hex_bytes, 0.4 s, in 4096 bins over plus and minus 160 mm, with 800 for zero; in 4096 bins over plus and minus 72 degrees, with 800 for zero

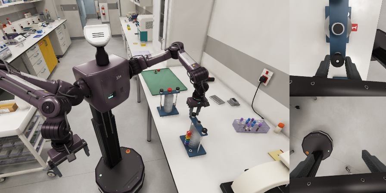R -300 586 337, 0 100 0, -68 0 -73, 110. L 310 658 709, 0 100 0, -99 0 -13, 34. Base. Camera 901, -1 59 81, 100 1 0

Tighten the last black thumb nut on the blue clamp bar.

8008008008008008000007F78047FD8017FE838CF0800800800
